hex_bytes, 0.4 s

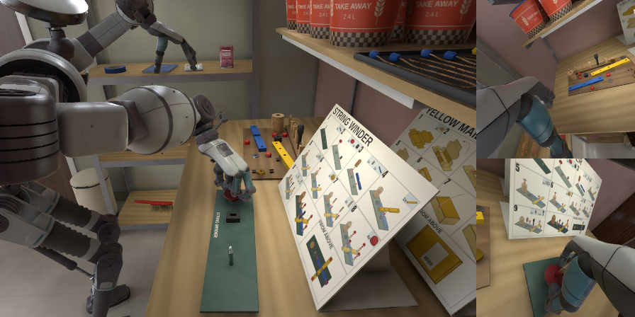R -26 475 671, 0 100 1, 69 1 -72, 28, tips 24 25 134, 25 90 135, 9 56 79. L -248 203 1147, 0 100 0, -91 0 -41, 119, tips 21 14 152, 30 -130 154, 6 -130 154. Camera 1406, -1 47 88, 100 2 0

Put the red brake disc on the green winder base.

7FB805883800800800E51800800800800800800800800800801800800800800800000800800800800800800800800800
